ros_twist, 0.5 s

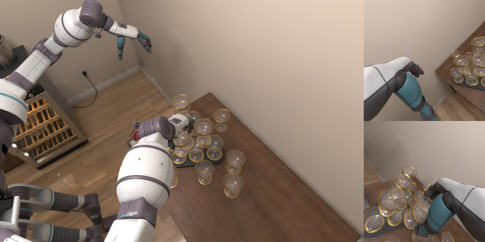R 697 -5 276, 0 -1 -100, 79 62 0, 78, tips 21 8 153, 30 107 155, 6 106 154. L 621 445 405, 0 0 -100, -100 0 0, 119, tips 21 13 152, 30 -130 154, 6 -130 154. Camera 644 -530 1123, 8 58 -81, 95 -29 -11

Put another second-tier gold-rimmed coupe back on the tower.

right_twist: {linear: {x: 0.051, y: 0.123, z: -0.059}, angular: {x: 0.00, y: 0.01, z: 0.25}}
right_gripper: {position: 0.063}
right_thumb: {thumb_x: 0.000, thumb_y: 0.000, thumb_z: 0.000}
right_index: {index_x: 0.000, index_y: 0.000, index_z: 0.000}
right_middle: {middle_x: 0.000, middle_y: 0.000, middle_z: 0.000}
left_twist: {linear: {x: 0.000, y: 0.000, z: 0.000}, angular: {x: 0.00, y: 0.00, z: 0.00}}
left_gripper: {position: 0.119}
left_thumb: {thumb_x: 0.000, thumb_y: 0.000, thumb_z: 0.000}
left_index: {index_x: 0.000, index_y: 0.000, index_z: 0.000}
left_middle: {middle_x: 0.000, middle_y: 0.000, middle_z: 0.000}
